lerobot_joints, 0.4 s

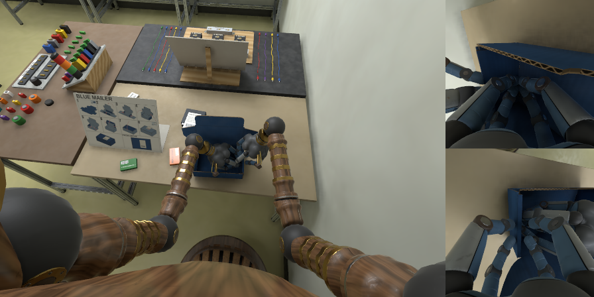R joints -22 11 10 88 18 -96 -37, 593 -16 90, -4 34 -94, 62 75 24, 34, tips 0 -27 179, 33 5 182, 0 27 179, -27 0 179. L joints -33 6 34 76 44 -79 -47, 588 14 25, 8 -72 -69, -76 40 -51, 2, tips 0 9 180, 12 -1 181, 0 -12 181, -11 -1 181. Torso joints 572. Base. Camera 101 11 1019, 49 8 -87, 16 -99 0
{"right_j1.pos": -21.9, "right_j2.pos": 10.7, "right_j3.pos": 9.6, "right_j4.pos": 87.9, "right_j5.pos": 18.1, "right_j6.pos": -96.0, "right_j7.pos": -37.1, "right_grip.pos": 18, "right_thumb_x.pos": 0.0, "right_thumb_y.pos": -26.9, "right_thumb_z.pos": 178.8, "right_index_x.pos": 33.4, "right_index_y.pos": 5.2, "right_index_z.pos": 181.9, "right_middle_x.pos": 0.0, "right_middle_y.pos": 27.1, "right_middle_z.pos": 179.0, "right_ring_x.pos": -26.7, "right_ring_y.pos": 0.3, "right_ring_z.pos": 178.8, "left_j1.pos": -32.9, "left_j2.pos": 5.9, "left_j3.pos": 33.9, "left_j4.pos": 76.0, "left_j5.pos": 43.5, "left_j6.pos": -78.9, "left_j7.pos": -47.3, "left_grip.pos": 1, "left_thumb_x.pos": 0.0, "left_thumb_y.pos": 9.4, "left_thumb_z.pos": 179.8, "left_index_x.pos": 11.5, "left_index_y.pos": -0.8, "left_index_z.pos": 181.3, "left_middle_x.pos": 0.4, "left_middle_y.pos": -12.2, "left_middle_z.pos": 181.4, "left_ring_x.pos": -11.1, "left_ring_y.pos": -1.4, "left_ring_z.pos": 180.8, "t1.pos": 571.8, "forward.pos": 0.0, "left.pos": 0.0, "turn_left.pos": 0.0}

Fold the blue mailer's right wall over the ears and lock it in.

{"right_j1.pos": -21.5, "right_j2.pos": 10.3, "right_j3.pos": 9.9, "right_j4.pos": 89.4, "right_j5.pos": 18.1, "right_j6.pos": -97.0, "right_j7.pos": -36.5, "right_grip.pos": 18, "right_thumb_x.pos": 0.0, "right_thumb_y.pos": -26.9, "right_thumb_z.pos": 178.8, "right_index_x.pos": 27.0, "right_index_y.pos": 0.4, "right_index_z.pos": 178.7, "right_middle_x.pos": -0.1, "right_middle_y.pos": 26.8, "right_middle_z.pos": 178.9, "right_ring_x.pos": -27.1, "right_ring_y.pos": 0.2, "right_ring_z.pos": 179.0, "left_j1.pos": -33.0, "left_j2.pos": 6.0, "left_j3.pos": 33.8, "left_j4.pos": 75.3, "left_j5.pos": 43.6, "left_j6.pos": -78.4, "left_j7.pos": -47.6, "left_grip.pos": 0, "left_thumb_x.pos": 0.0, "left_thumb_y.pos": -24.0, "left_thumb_z.pos": 153.5, "left_index_x.pos": -39.8, "left_index_y.pos": 0.0, "left_index_z.pos": 136.1, "left_middle_x.pos": -0.5, "left_middle_y.pos": 39.1, "left_middle_z.pos": 136.2, "left_ring_x.pos": 39.3, "left_ring_y.pos": 0.3, "left_ring_z.pos": 136.6, "t1.pos": 571.6, "forward.pos": 0.2, "left.pos": 0.1, "turn_left.pos": 0.0}
